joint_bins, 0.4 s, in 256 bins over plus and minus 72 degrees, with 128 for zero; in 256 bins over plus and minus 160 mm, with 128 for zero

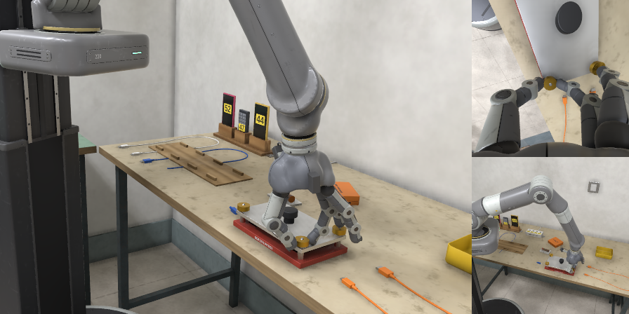R joints 21 59 19 97 -26 28 -45, 630 -14 60, 7 15 -99, 71 69 15, 21, tips 0 -23 175, 30 95 176, 0 21 177, -30 94 176. Torso joints 887. Base. Camera 874 -800 458, -42 86 -30, 89 46 5

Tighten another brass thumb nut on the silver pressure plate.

128 128 128 128 128 128 129 14 128 107 137 128 128 128 128 159 143 128 128 128 128 128 128 128
